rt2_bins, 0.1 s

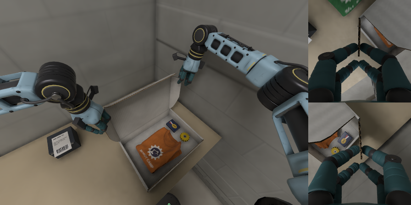R 603 -174 289, 0 19 -98, 98 -21 -4, 1, tips 19 -6 131, 19 11 131, -19 6 131, -19 -8 131. L 362 178 291, 8 -6 -99, -14 -99 5, 1, tips 19 7 132, 19 -10 131, -19 -9 131, -19 6 131. Base. Head -3 49. Camera 132 -3 676, 66 -3 -75, -5 -100 0

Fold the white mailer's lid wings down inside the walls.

0 125 129 127 131 127 117 255 128 135 125 128 118 123 128 120 123 128 136 123 127 126 128 129 126 139 255 128 122 125 128 136 124 128 134 124 128 121 124 128 128 128 128 128
